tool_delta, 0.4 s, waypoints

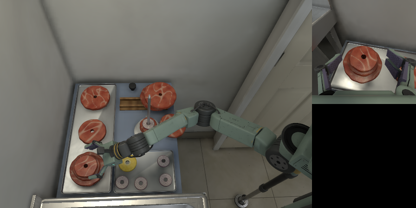R -230 980 343, -82 57 -10, -18 -10 98, 111. Base. Camera 1089, 4 84 54, 100 -4 0

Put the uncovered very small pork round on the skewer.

R485499541 B500500500
